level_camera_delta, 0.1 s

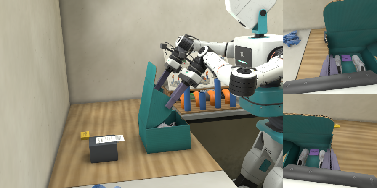R 43 353 1763, -59 81 -4, -3 3 100, 2. L 88 372 1535, -66 74 -13, -21 -2 98, 2. Base. Camera 568, -1 20 98, 100 7 0

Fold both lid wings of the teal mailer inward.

R513510502499500513498 L511514501498500513498 B500500500
